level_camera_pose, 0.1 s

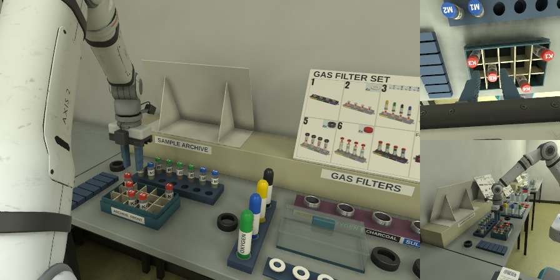R -211 363 704, 0 100 1, 91 0 -41, 32. Camera 486, 1 37 93, 100 -3 0
R447591426500600501591500459032

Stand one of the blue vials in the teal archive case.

R451590438500600500591500459032
